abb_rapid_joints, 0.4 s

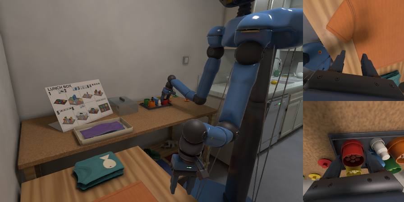R joints 48 7 111 1 -98 -1, 385 -551 51, 23 -24 -94, 73 68 1, 68. L joints 46 15 102 5 -111 -128, 404 529 49, 12 1 -99, 99 10 12, 47. Torso joints 690. Base. Camera 516 1020 516, -1 -96 -29, -100 0 2
T_ROB_R: MoveAbsJ [48.0,6.7,110.6,0.6,-97.7,-0.5], vmax, fine, tool0;
T_ROB_R: g_MoveTo 68.4;
T_ROB_L: MoveAbsJ [46.3,14.8,101.7,4.9,-110.9,-128.5], vmax, fine, tool0;
T_ROB_L: g_MoveTo 47.0;
Set_torso [690.2];
Set_base [0.0,0.0,0.0];

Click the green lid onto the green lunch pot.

T_ROB_R: MoveAbsJ [48.7,8.6,117.1,0.2,-105.9,0.6], vmax, fine, tool0;
T_ROB_R: g_MoveTo 65.4;
